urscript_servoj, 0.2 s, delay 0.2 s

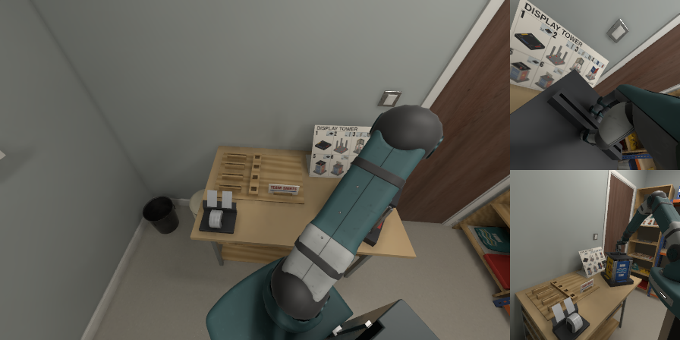R joints 74 37 97 8 -6, 249 -600 293, -6 -3 -100, 37 -93 1, 20, tips 17 23 124, 25 58 126, 4 59 125. Torso joints 789. Base. Head -30 48. Camera 8 133 940, 58 -33 -74, -50 -87 0
servoj([1.2828, 0.6452, 1.6980, 0.1404, -0.1093])
rq_move(202)
set_thumb([0.017, 0.023, 0.124])
set_index([0.025, 0.058, 0.126])
set_middle([0.004, 0.059, 0.125])
set_torso([0.789])
set_base([0.000, 0.000, 0.0000])
set_head([-0.5208, 0.8326])

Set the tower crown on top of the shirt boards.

servoj([1.2912, 0.6565, 1.7293, 0.0979, -0.1050])
rq_move(242)
set_thumb([0.020, 0.054, 0.114])
set_index([0.020, 0.038, 0.117])
set_middle([0.005, 0.049, 0.120])
set_base([0.000, 0.000, 0.0002])
